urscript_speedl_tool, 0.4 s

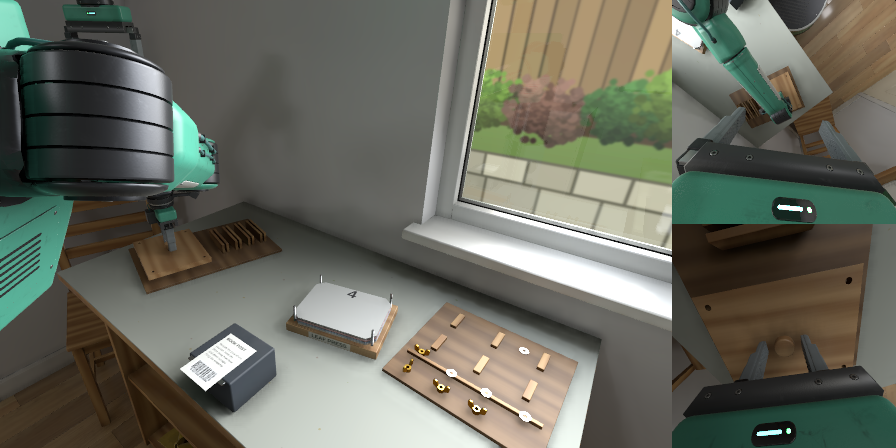R -483 552 971, 0 100 0, 58 0 -82, 49. L -472 73 854, 0 100 0, -100 0 -1, 110. Base. Camera 614, 1 45 90, 100 -1 0

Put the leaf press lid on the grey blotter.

speedl(in_tool([0.000, -0.001, 0.018, 0.00, 0.00, 0.00]), a=5) # right
rq_move(142) # right
speedl(in_tool([0.000, 0.000, 0.000, 0.00, 0.00, 0.00]), a=5) # left
rq_move(0) # left
set_base([0.000, 0.000, 0.000])
